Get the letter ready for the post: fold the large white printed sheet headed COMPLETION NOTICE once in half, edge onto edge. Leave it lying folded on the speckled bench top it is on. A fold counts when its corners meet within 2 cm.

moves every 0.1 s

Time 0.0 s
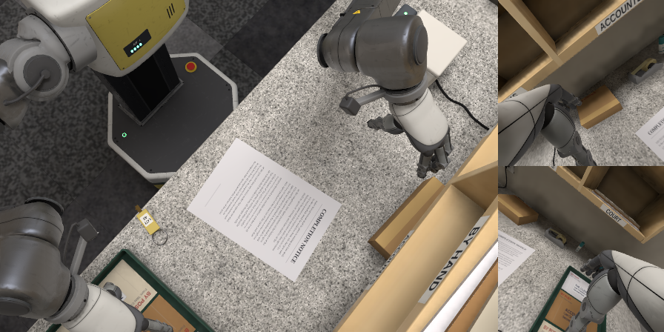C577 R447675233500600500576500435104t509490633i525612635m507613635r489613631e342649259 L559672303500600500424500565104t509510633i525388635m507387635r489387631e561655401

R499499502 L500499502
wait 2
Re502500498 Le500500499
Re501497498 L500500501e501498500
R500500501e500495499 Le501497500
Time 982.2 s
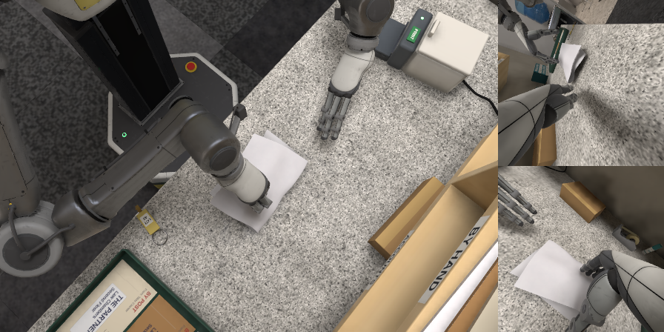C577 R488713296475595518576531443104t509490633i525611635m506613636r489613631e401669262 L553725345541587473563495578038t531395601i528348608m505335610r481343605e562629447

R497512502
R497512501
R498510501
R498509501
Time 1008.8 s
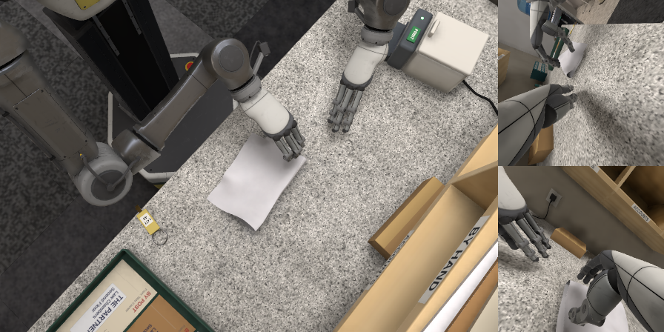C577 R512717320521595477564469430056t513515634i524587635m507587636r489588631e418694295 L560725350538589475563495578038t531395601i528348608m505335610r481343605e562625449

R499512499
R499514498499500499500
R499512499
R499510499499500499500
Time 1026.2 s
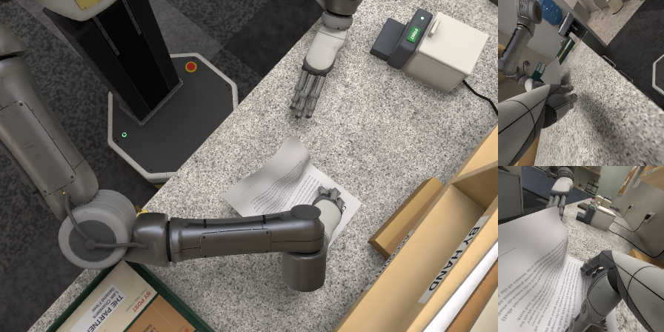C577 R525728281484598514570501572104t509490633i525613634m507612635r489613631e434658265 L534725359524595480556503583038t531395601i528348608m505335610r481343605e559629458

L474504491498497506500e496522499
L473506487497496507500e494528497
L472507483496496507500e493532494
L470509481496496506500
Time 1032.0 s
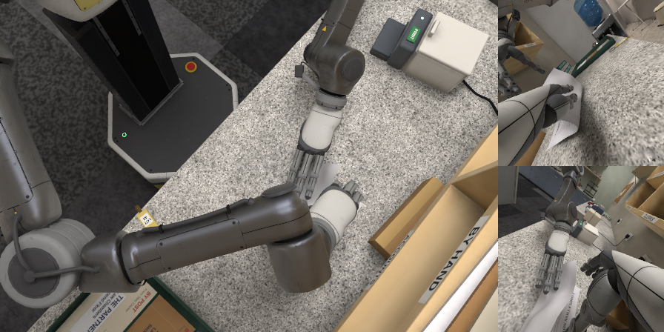C577 R526690276500600502569499572104t509490633i525613634m507612635r489613631e424641253 L527728312503595469538528588038t531395601i528348608m505335610r481343605e556653427

R494482498
hold
R499499501
hold
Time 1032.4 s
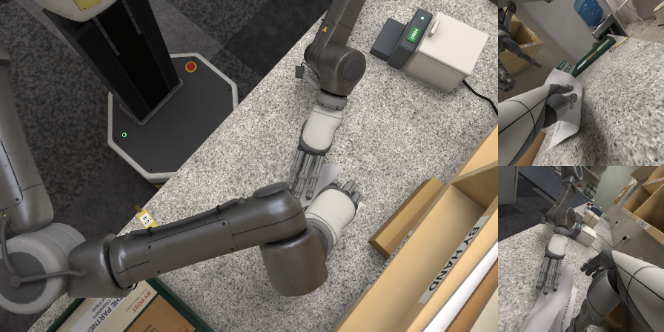C577 R525686276501600501570498572104t509490633i525613634m507612635r489613631e422639251 L527728311503595469538528588038t531395601i528348608m505335610r481343605e556653427

hold
hold
L499500501
hold
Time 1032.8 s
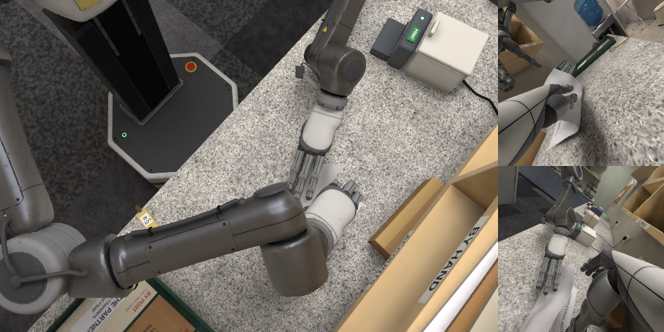C577 R525686276501600501570498572104t509490633i525613634m507612635r489613631e422639251 L527728311503595469538528588038t531395601i528348608m505335610r481343605e556653427

R500499501
hold
hold
hold
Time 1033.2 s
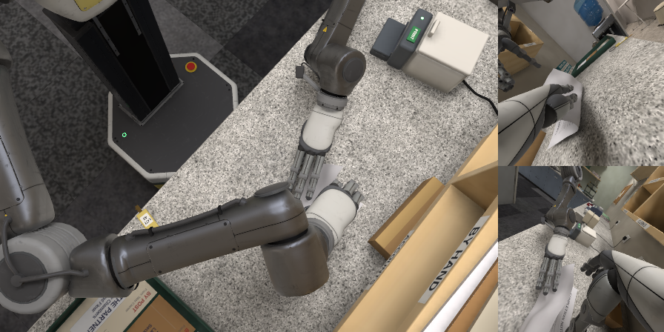C577 R525686276501600501570498572104t509490633i525613634m507612635r489613631e422639252 L527728311503595469538528588038t531395601i528348608m505335610r481343605e556654427

R494499504500496500500 L497498504
R489499507499492500500 L495497507501500499500
R487499508499491500500 L495497509502499498500
R487499508499492501500 L497496509
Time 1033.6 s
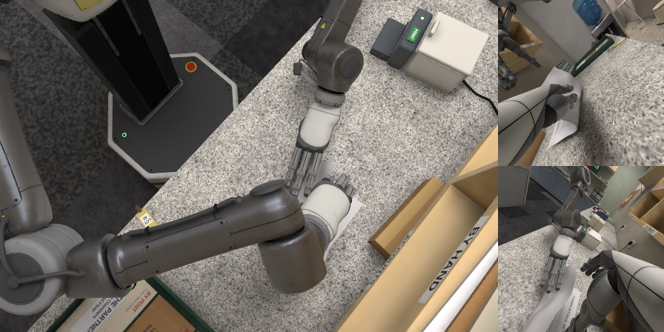C577 R522686278501600500563499578104t509490633i525613634m507612635r489613631e421639251 L526728314504595470538526589038t531395601i528348608m505335610r481343605e556653428

R487500508499492501500 L499497509501500498500e504491501
R487500509500491501500 L502497509501500498500e505489500
R488500509500491501500 L505496510502501497500e506486500
R488500509499492501500 L509495512502503496500e507483501
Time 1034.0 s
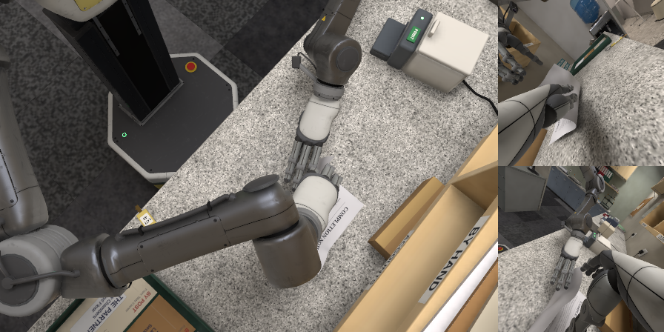C577 R517686281500600500553500585104t509490633i525613634m507612635r489613631e420639251 L527726317507596472539523589038t531395601i528348608m505335610r481343605e558649430

R488500510499493501500 L514495517503504494500e508478504
R487500511500494501500 L518494521503504494500e508476508
R486500512501496501500 L523494525503504494500e508474511
R485501512501498501500 L526494527502504494500e507474513
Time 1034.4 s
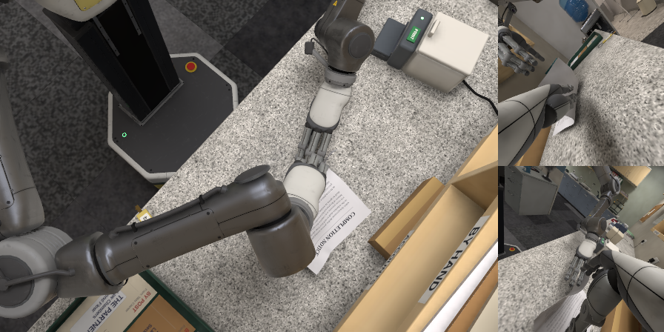C577 R512687285499600499545501589104t509490633i525613634m507612635r489613631e418639250 L535724326514596475546516587038t531395601i528348608m505335610r481343605e561640434

R485501513501500502500 L526494527502503494500
R484501514501500502500 L526494526503503494500
R484502514502500502500 L524495523503504494500
R485503512 L522495519503504494500
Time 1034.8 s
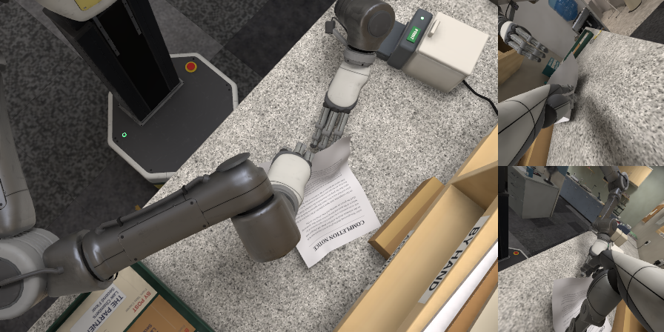C577 R506687291496600501545501589104t509490633i525613634m507612635r489613631e413640249 L546722337521595477552509585038t531395601i528348608m505335610r481343605e563629441

R487504510501500501500 L517497513503503494500
R490504509501500502500 L514498507503503495500
R494505506502500502500 L512499502502504496500
R497506503502500502500 L513500498502504496500
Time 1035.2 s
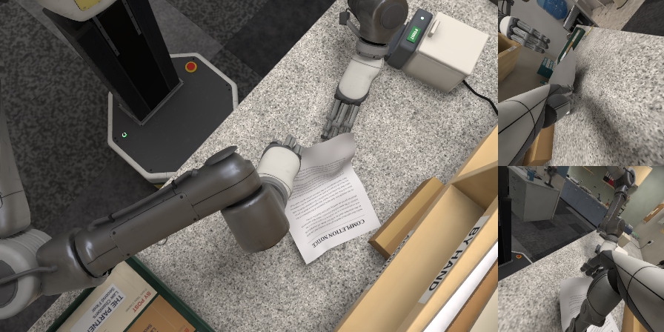C577 R502689294494600502545501589104t509490633i525613634m507612635r489613631e411641249 L553722340527594478557503582038t531395601i528348608m505335610r481343605e564623440

R499509502 L515501494502504497500
R500512502501500501500 L517500490502503497500
R500516502501500502500 L519501488502503497500
R500519502501500502500 L521502486502504497500
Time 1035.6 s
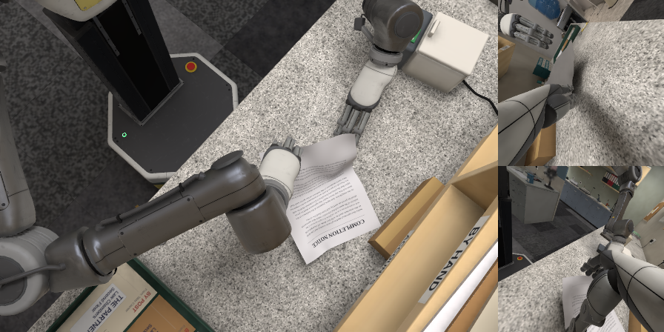C577 R502695295491600504545500589104t509490633i525613634m507612635r489613631e412644251 L561722337530593480561498579038t531395601i528348608m505335610r481343605e565619433

R501522503501500502500 L522503483502504497500
R502524503502500501500 L523503481501503496500
R502526503502500501500 L525504480501503496500
R501526503501500501500 L523504481502503497500
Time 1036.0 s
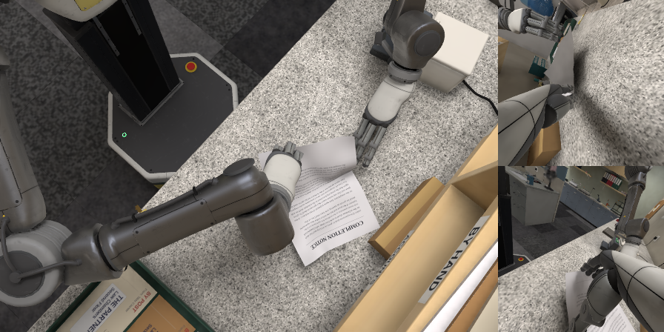C577 R503705296489599507545499589104t509490633i525613634m507612635r489613631e414650253 L571725329533592480565493576038t531395601i528348608m505335610r481343605e565618421

R500516502 L514501487501502498500
hold
L499499501
hold
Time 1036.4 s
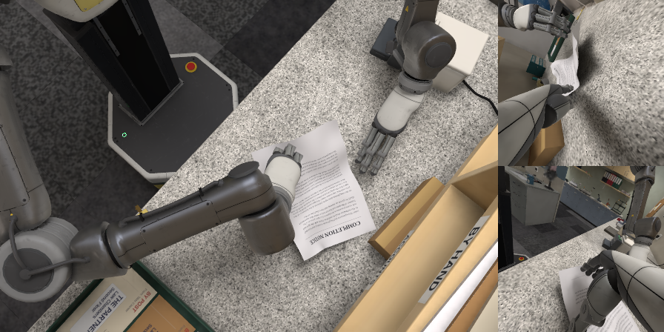C577 R503709296488599507545499589104t509490633i525613634m507612635r489613631e415652254 L575725326534592480566491574038t531395601i528348608m505335610r481343605e565617416

R499499501 L499499501
hold
hold
hold
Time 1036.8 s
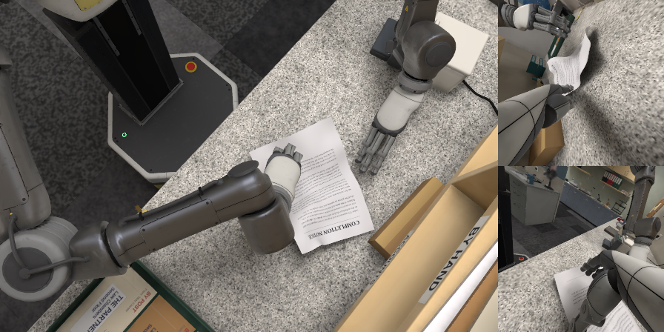C577 R503709296488599507545499589104t509490633i525613634m507612635r489613631e415652254 L576725326534592480566491574038t531395601i528348608m505335610r481343605e565617416

hold
hold
hold
hold
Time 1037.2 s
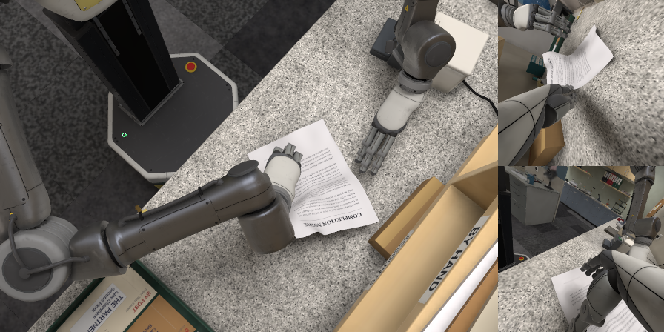C577 R503709296488599507545499589104t509490633i525613634m507612635r489613631e415652254 L575725326534592480566491574038t531395601i528348608m505335610r481343605e565617416

hold
hold
hold
hold
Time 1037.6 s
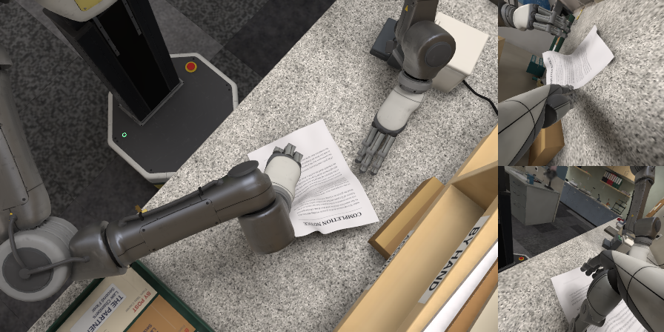C577 R503709296488599507545499589104t509490633i525613634m507612635r489613631e415652254 L575725326534592480566491574038t531395601i528348608m505335610r481343605e565617416

hold
hold
hold
hold
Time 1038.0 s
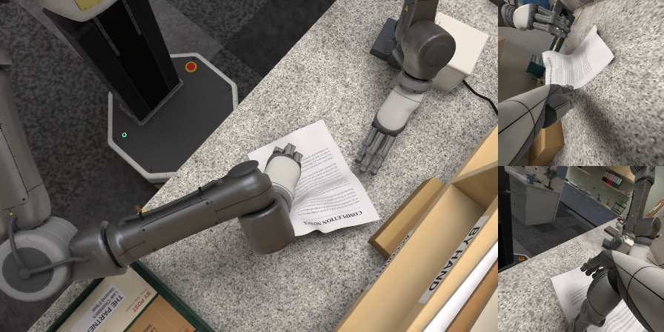C577 R503709296488599507545499589104t509490633i525613634m507612635r489613631e415652254 L575725326534592480566491574038t531395601i528348608m505335610r481343605e565617416

hold
R495488497499500499500e498491495 L496497504
R491477494 L493495508
R488472491498500498500 L490495510
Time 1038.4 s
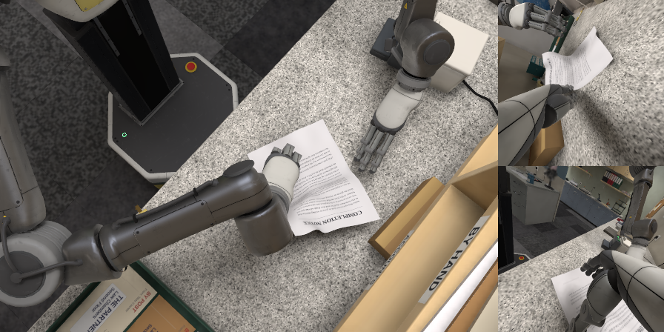C577 R502705295489599506545500589104t509490633i525613634m507612635r489613631e413649252 L574724327534592480566491574038t531395601i528348608m505335610r481343605e565616418

R487474491498500498500 L489496510
R487477488499500498500 L489497510
R487481486499500498500 L489497509
R486484484499503498500 L488498509
